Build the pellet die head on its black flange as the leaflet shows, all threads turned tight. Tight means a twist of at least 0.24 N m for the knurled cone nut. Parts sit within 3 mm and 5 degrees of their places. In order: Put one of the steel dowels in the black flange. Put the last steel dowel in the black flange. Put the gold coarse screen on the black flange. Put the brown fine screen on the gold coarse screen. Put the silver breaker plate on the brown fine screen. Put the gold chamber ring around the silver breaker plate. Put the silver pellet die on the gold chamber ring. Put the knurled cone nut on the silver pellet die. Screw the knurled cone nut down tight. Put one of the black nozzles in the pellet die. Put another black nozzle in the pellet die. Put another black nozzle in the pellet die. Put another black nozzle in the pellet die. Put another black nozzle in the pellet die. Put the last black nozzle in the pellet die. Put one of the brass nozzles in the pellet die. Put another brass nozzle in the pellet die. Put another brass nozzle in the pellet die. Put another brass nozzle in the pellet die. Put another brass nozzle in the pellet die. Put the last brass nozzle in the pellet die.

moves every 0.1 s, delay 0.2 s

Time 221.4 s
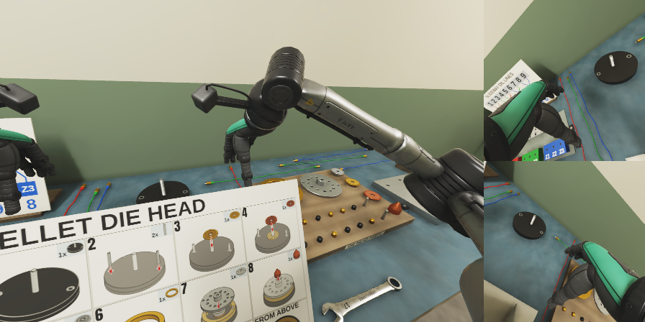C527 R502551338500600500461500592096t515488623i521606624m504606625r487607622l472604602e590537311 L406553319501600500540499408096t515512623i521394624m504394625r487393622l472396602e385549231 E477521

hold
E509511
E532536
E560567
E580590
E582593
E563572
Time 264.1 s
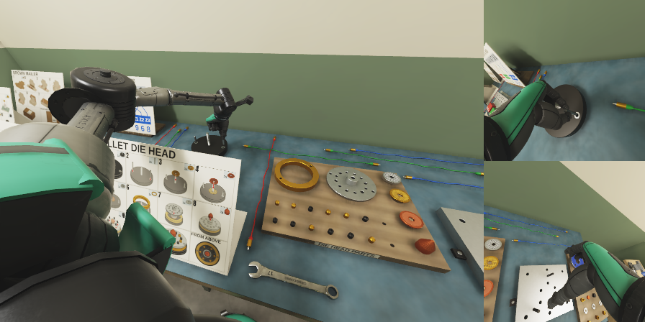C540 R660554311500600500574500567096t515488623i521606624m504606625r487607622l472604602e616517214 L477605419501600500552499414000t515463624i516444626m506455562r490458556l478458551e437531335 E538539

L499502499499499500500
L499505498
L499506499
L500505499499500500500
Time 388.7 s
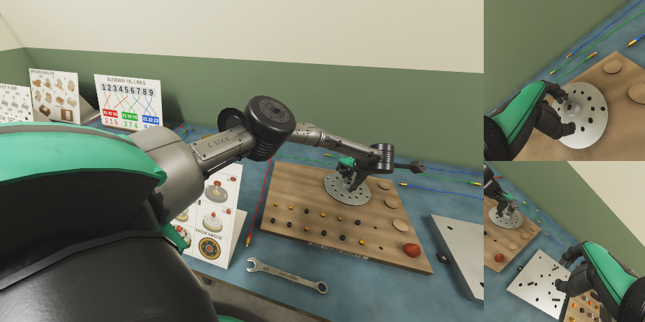C541 R658563287500600500523500597031t515523624i524570625m506570625r490540566l479539560e616549197 L596621362500600499479499402049t515485624i524421625m506421625r490460566l479461560e511544325 E543540

hold
hold
L502500503
L505501505501501501500
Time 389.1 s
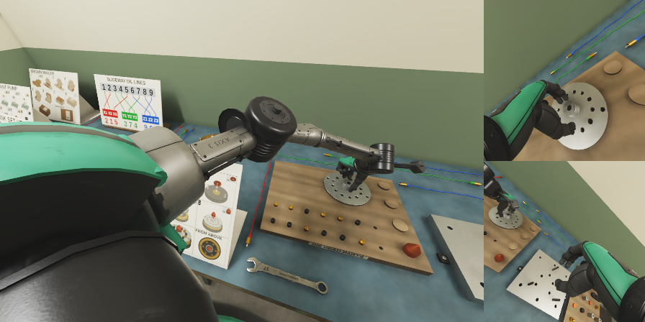C541 R658563287500600500523500597031t515523624i524570625m506570625r490540566l479539560e615549197 L596621362500600499479499402049t515485624i524421625m506421625r490460566l479461560e511544324 E543540

L504508504
L502514501
L500514500
L500507500
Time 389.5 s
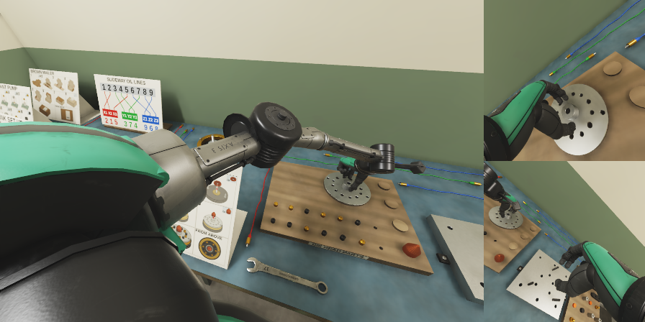C541 R658563287500600500523500597031t515523624i524570625m506570625r490540566l479539560e616549197 L598623363499600500478500402049t515485624i524421625m506421625r490460566l479461560e513546322 E543540

hold
hold
L500500499
hold
hold
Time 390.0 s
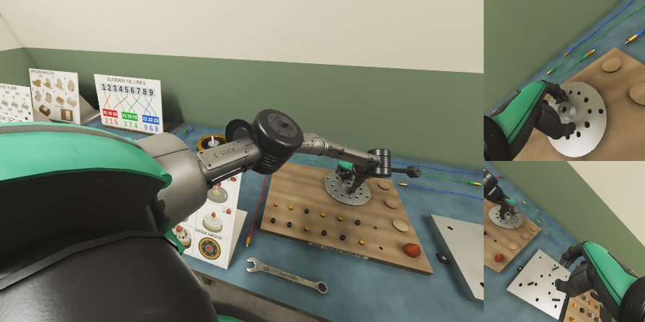C541 R658563287500600500523500597031t515523624i524570625m506570625r490540566l479539560e616549197 L598626363499600500478500402049t515485624i524421625m506421625r490460566l479461560e514549321 E543540

hold
Lt500494500i500505500m500504500
hold
Li500505500m500504500
Lt500496500i500505500m500504500
Li500505500m500504500
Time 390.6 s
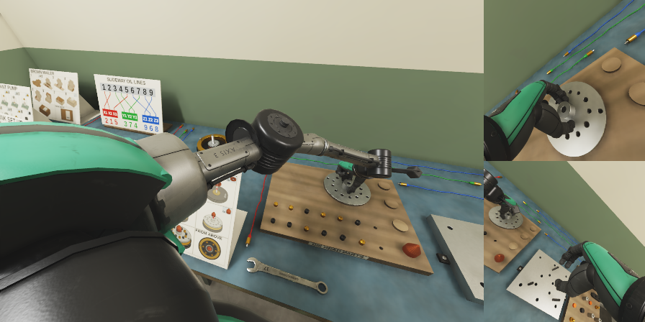C541 R658563287500600500523500597031t515523624i524570625m506570625r490540566l479539560e616549197 L598626363499600500478500402041t515481624i524425625m506424625r490460566l479461560e514549321 E543540

Lt500497500i500505500m500504500
Lt500497500i500505500m500504500
Lt500496500i500499500m500504500
Lt500499500i500499500m500504501
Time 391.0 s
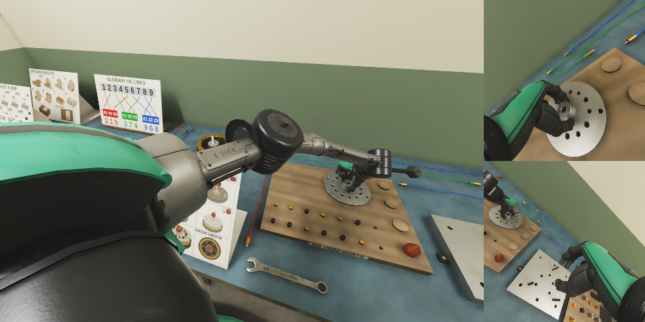C541 R658563287500600500523500597031t515523624i524570625m506570625r490540566l479539560e616549197 L598626363499600500478500402034t515478624i524429625m506428625r490460566l479461560e514549321 E543540

Lt501494499i499505499m500502499
Lt502476493i498514497m500511496r500500498l500499498
Lt503468488i498518495m500515493r500500497l501500497
Lt503469489r500500497l501499497
Lt504469489i498518495m499515494r500500497l501499497
Lr500500497
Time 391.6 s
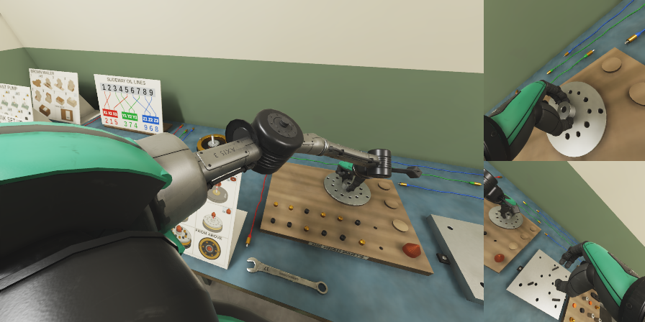C541 R658563287500600500523500597031t515523624i524570625m506570625r490540566l479539560e616549197 L598626363499600500478500402028t515474624i524431625m506431625r490460564l479461558e514549321 E543540

Lr500500497l500500498
L500500500r500500497l500500498
hold
Lr500499497l500499498
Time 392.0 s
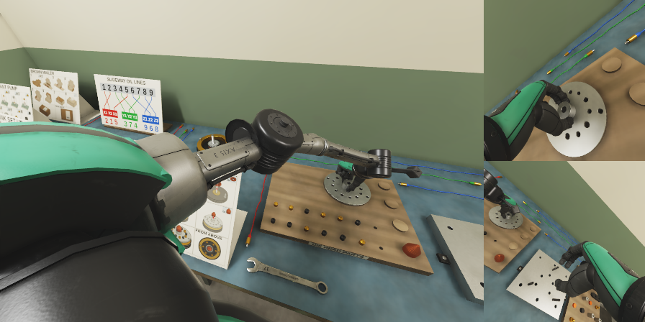C541 R658563287500600500523500597031t515523624i524570625m506570625r490540566l479539560e616549197 L598626363500600500478500402027t515474624i524432625m506432625r490460560l479460554e514549321 E543540

hold
hold
Lm500514495r499499499l500499499
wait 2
Lr500499499l500500499
hold
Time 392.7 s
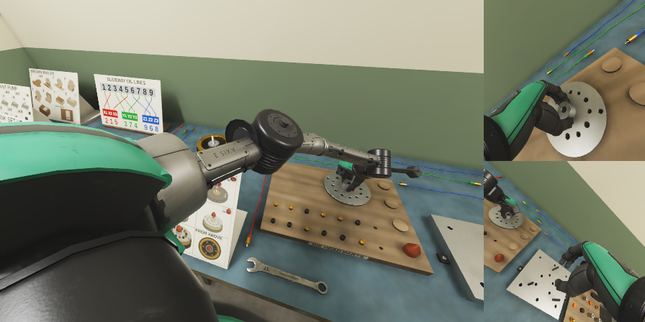C541 R658563287500600500523500597031t515523624i524570625m506570625r490540566l479539560e616549197 L598626363500600500478500402027t515474624i524432625m506432625r490458556l478458551e514549321 E543540

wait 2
L500499500
L500498500
L500497500
L500495500
L500493500t505465486i497519494m499516493r500499500
L500492500t506461483i497522493m499519492
L500490500t507457479i496524491m499521490
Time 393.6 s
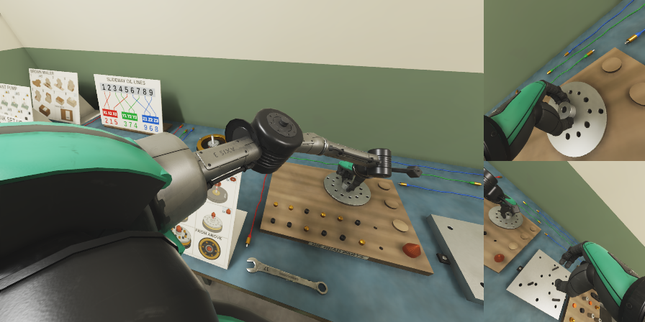C541 R658563287500600500523500597031t515523624i524570625m506570625r490540566l479539560e615549197 L598626363499600500478500402027t515474624i524432626m506432625r490458556l478458551e513548321 E543540

L500488500
L500487500
L500488499
L500489499
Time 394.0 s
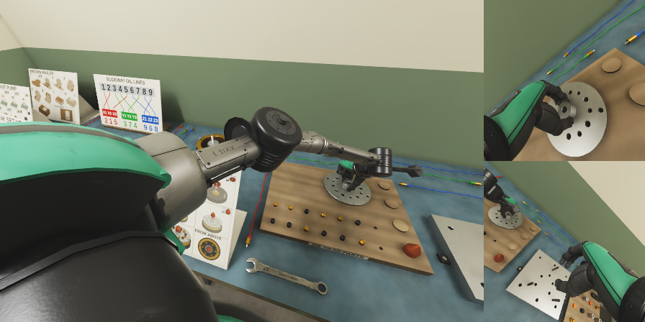C541 R658563287500600500523500597031t515523624i524570625m506570625r490540566l479539560e615549197 L597625363499600500478499402027t516474624i523431626m506433625r490457556l478458551e513548321 E543540

L499485499t503458479m500519491
hold
hold
Lt502458480
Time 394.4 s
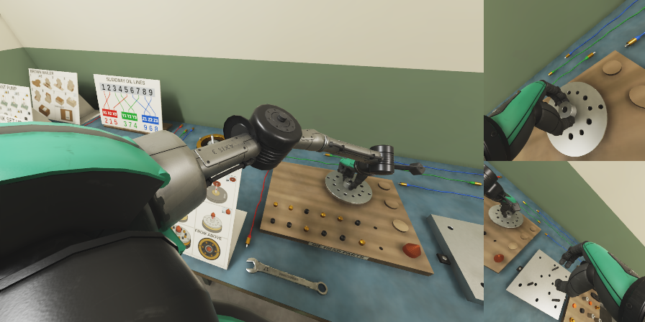C541 R658563287500600500523500597031t515523624i524570625m506570625r490540566l479539560e615549197 L598623363499600500478499402027t518474624i522431626m506433625r490457556l478458551e512546322 E543540

hold
hold
hold
hold
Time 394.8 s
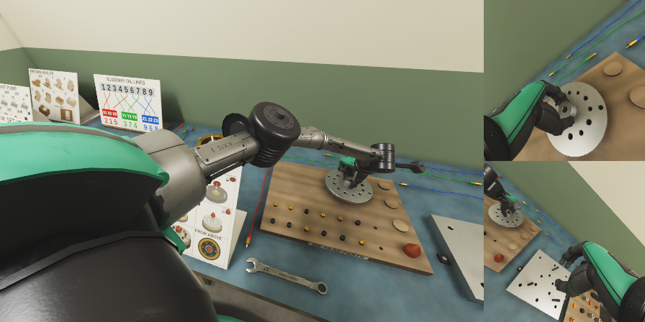C541 R658563287500600500523500597031t515523624i524570625m506570625r490540566l479539560e615549197 L598622363499600500478500402027t517474624i522431626m506433625r490457556l478458551e512546322 E543540

L499493498t502458479
L499492498
hold
hold
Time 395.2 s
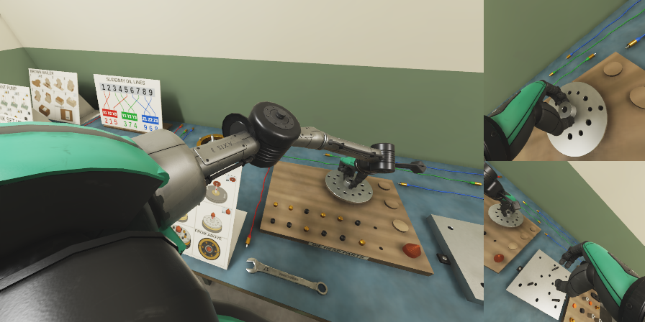C541 R658563287500600500523500597031t515523624i524570625m506570625r490540566l479539560e615549197 L598622363499600500478500402027t517474624i522431626m506433625r490457556l478458551e512546322 E543540

hold
hold
L499492498
L499491498
L499489499
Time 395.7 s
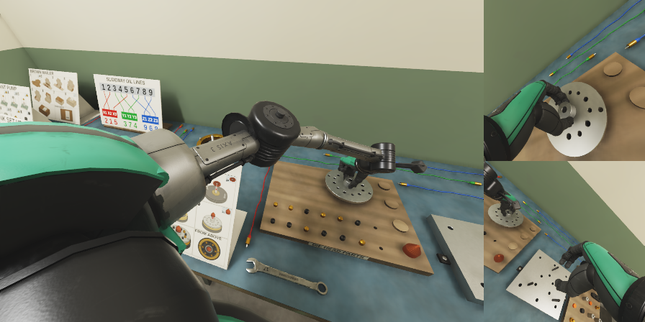C541 R658563287500600500523500597031t515523624i524570625m506570625r490540566l479539560e615549197 L597622363499600500478500402027t515474624i522431626m506432625r490457556l478458551e512546322 E543540

L498488501
L496487502
L493487505e494489507
L489487509t503458480i499524491m499520490
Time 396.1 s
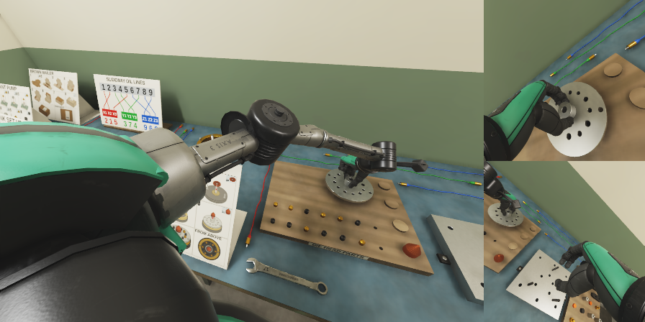C541 R658563287500600500523500597031t515523624i524570625m506570625r490540566l479539560e615549197 L597620363499600500478500402027t515474624i522431626m506432625r490457556l478458551e512545323 E543540

L485487513
L482487515500499500500
L479487517i495522492
L476488518m500522489
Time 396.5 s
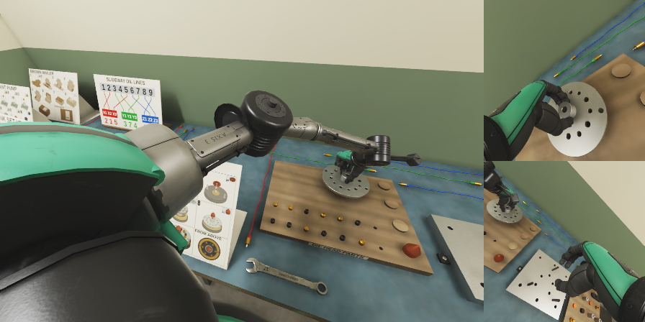C541 R658563287500600500523500597031t515523624i524570625m506570625r490540566l479539560e615549197 L594618366499600500478500402027t515474624i525432626m506432625r490457556l478458551e508542326 E543540

L474489518500499500500
L473488518e476488514
L472489517t508459480e475487513
L471489517500499500500e474488512
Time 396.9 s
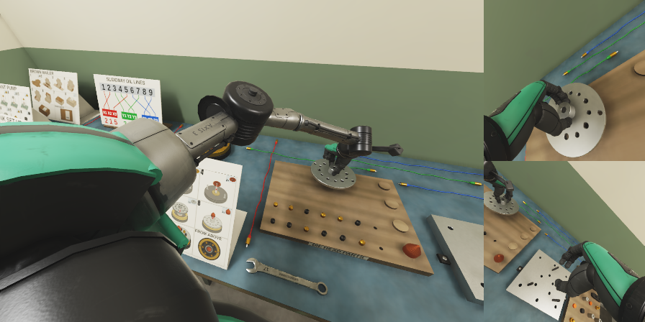C541 R658563287500600500523500597031t515523624i524570625m506570625r490540566l479539560e615549197 L586616373499600500479500402026t511473624i525433625m506431625r490457556l478458551e500540332 E543540

L470490516
L469489516501498500500
L469490515t509459480i496522492m498523489
L469490514500499500500
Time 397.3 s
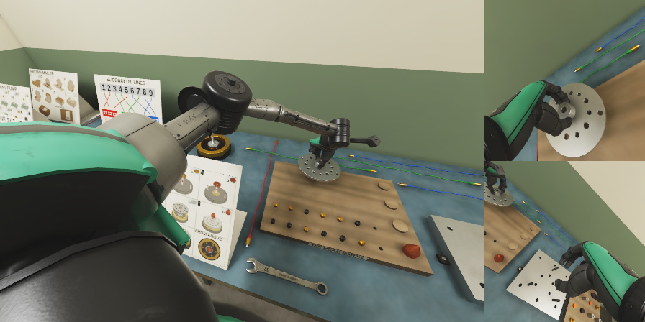C541 R658563287500600500523500597031t515523624i524570625m506570625r490540566l479539560e615549197 L573614382500600500481499402026t512473624i525433625m507431625r490457556l478458551e490536337 E543540

L469490513500499500500
L468490512500498500500e472492506
L467490511e472491505
L467490511500498500500e472493504
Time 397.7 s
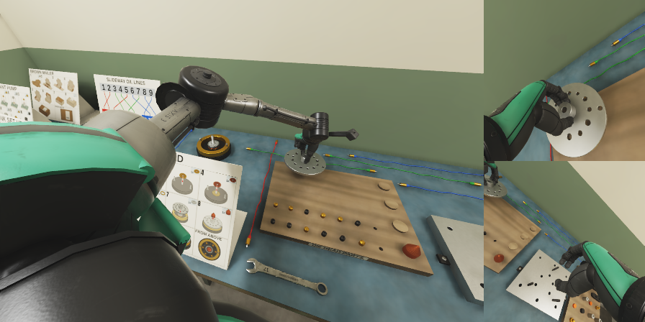C541 R658563287500600500523500597031t515523624i524570625m506570625r490540566l479539560e615549197 L562613387500600500482500402026t515474624i525433625m505432625r490457556l478458551e479535341 E543540

L468490510e473495503
L467490509500498500500e472497502
L466491507500498500500e470494500
L466490507500498500500
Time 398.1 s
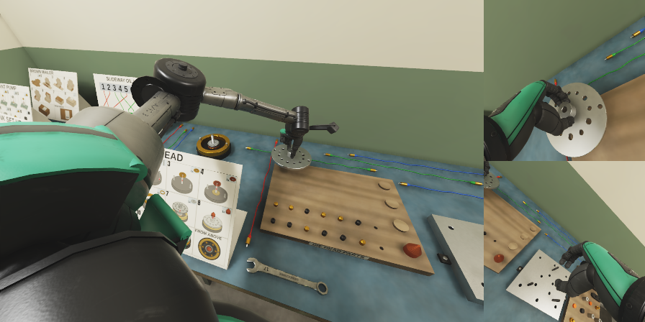C541 R658562287500600500523500597031t515523624i524570625m506570625r490540566l479539560e615549197 L549611393500600500485500401026t517474624i525432626m504433625r490457556l478458551e467532342 E543540

L467490506500498500500t503458480m501520490
L466491506500498500500
L466492504500498500500
L466491504501497500500
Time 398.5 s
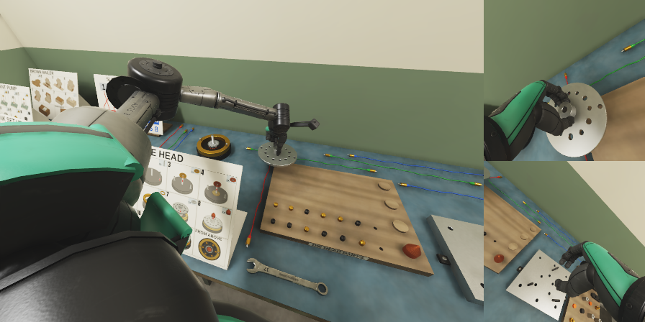C541 R658563287500600500523500597031t515523624i524570625m506570625r490540566l479539560e615549197 L534610397500600500488500401026t517474624i525432626m505433625r490457556l478458551e456531342 E543540

L466490503501497500500
L465490502500497500500
L465490501500497500500
L466491500500497500500
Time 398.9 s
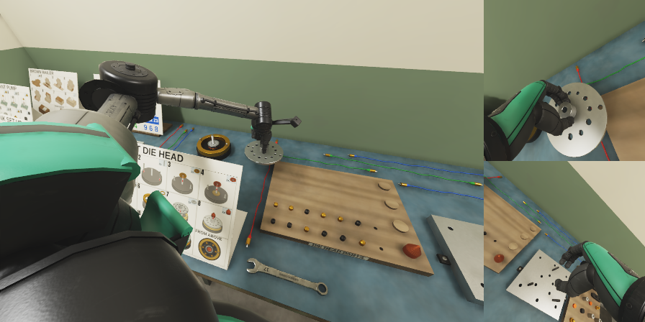C541 R658563287500600500523500597031t515523624i524570625m506570625r490540566l479539560e615549197 L522609399500600500491500400026t516474624i525432626m506433625r490457556l478458551e444532340 E543540

L466491499500497499500
L466491498500497499500
L466490497501497500500
L466490496501497500500
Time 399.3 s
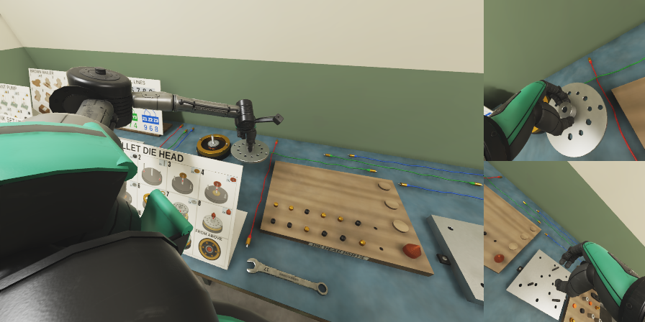C541 R658563287500600500523500597031t515523624i524570625m506570625r490540566l479539560e616549197 L506608400500600500496500400026t516474624i525432626m506433625r490457556l478458551e432533336 E543540

L467491495500497500500
L467491494500497500500
L470490494500497500500
L472490494500496500500t502458480m499521489
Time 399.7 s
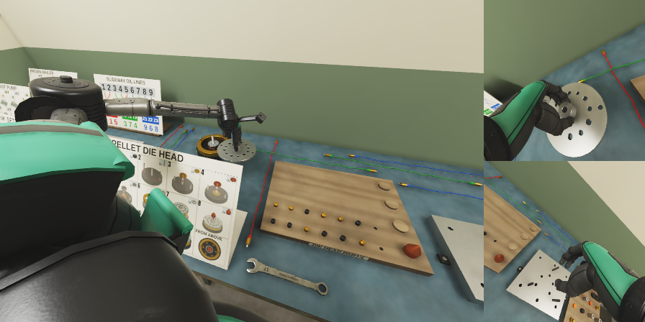C541 R658563287500600500523500597031t515523624i524570625m506570625r490540566l479539560e616549197 L492607399501600500500500400026t516474624i525432626m506433625r490457556l478458551e421535329 E543540

L476490494500497500500
L479491493500498500500
L482491494501498500500
L485491494501498500500e489506487
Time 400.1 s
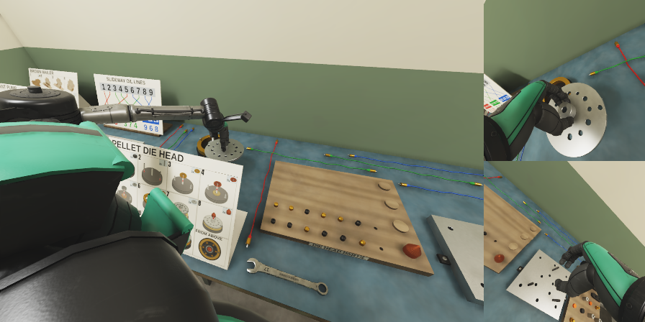C541 R658563287500600500523500597031t515523624i524570625m506570625r490540566l479539560e616549197 L481606397501600500505500400026t515474624i525433626m505433625r490457556l478458551e413537323 E543540

L488491495500498500500e493507491
L491491495
L495491496
L497492497
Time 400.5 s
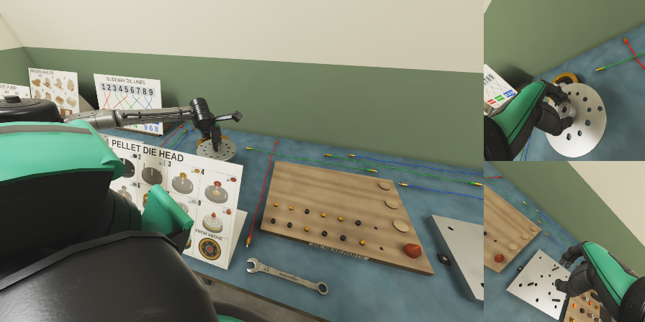C541 R658563287500600500523500597031t515523624i524570625m506570625r490540566l479539560e616549197 L474604395501600501507500400026t514473624i525433626m504432625r490457556l478458551e408539318 E543540

hold
hold
hold
hold
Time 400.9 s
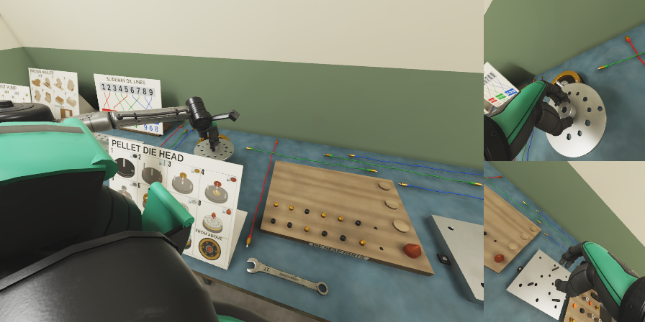C541 R658563287500600500523500597031t515523624i524570625m506570625r490540566l479539560e616549197 L472604395501600500508500400026t514473624i525433626m504432625r490457556l478458551e407540316 E543540

L501493498t505459480i496523491
L502493498
hold
hold
L500494498
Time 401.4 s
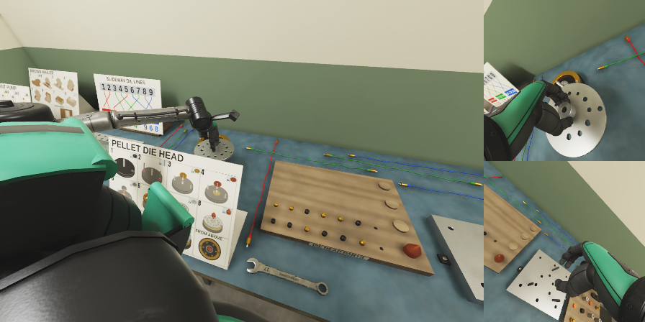C541 R658563287500600500523500597031t515523624i524570625m506570625r490540566l479539560e616549197 L472604395501600500508500400026t514473624i525433625m504432625r490457556l478458551e407540316 E543540

hold
hold
hold
L501492498
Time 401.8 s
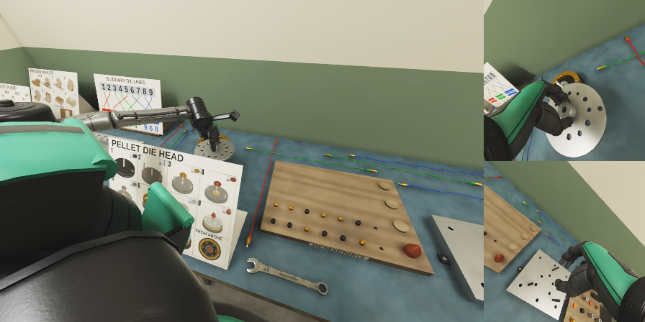C541 R658563287500600500523500597031t515523624i524570625m506570625r490540566l479539560e616549197 L472604395501600500508500400026t514473624i525433625m504432625r490457556l478458551e407540316 E543540

L502490499
L502489500
L504488502
L506488503
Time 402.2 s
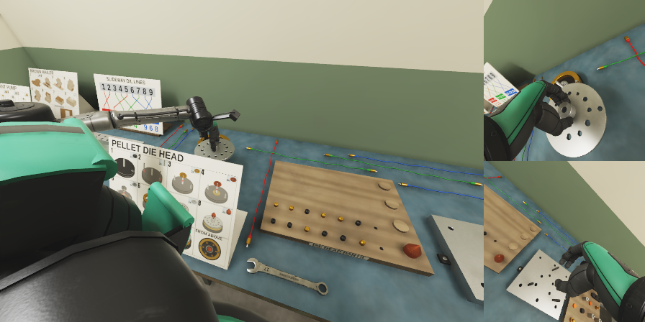C541 R658563287500600500523500597031t515523624i524570625m506570625r490540566l479539560e616549197 L472603394501600500508500400026t514473624i525433625m504432625r490457556l478458551e407540316 E543540

L509487506501500500500i495524491m501522488
L511488509
L513488513
L514488516
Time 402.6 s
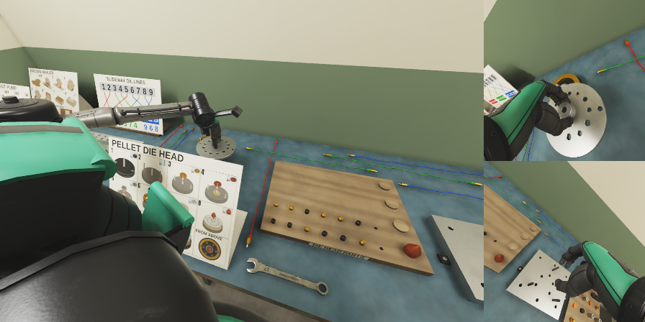C541 R658563287500600500523500597031t515523624i524570625m506570625r490540566l479539560e616549197 L474601397501600500508500400026t514474624i525433625m505432625r490457556l478458551e409539319 E543540

L514488521
L513490525
L509491529501500499500
L503492531
